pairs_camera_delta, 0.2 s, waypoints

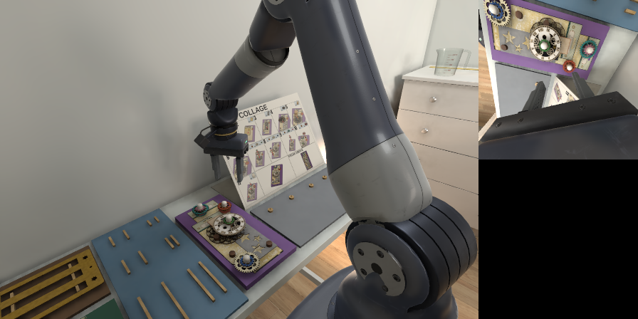R -29 45 754, 7 89 46, -94 -10 33, 56. Base. Camera 537, -7 -89 -46

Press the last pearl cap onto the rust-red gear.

position x=+74 y=-44 z=-108 rotation rx=-0.3 ry=+0.4 rz=-0.2 | base forward=+1 left=+0 turn_left=+0.0
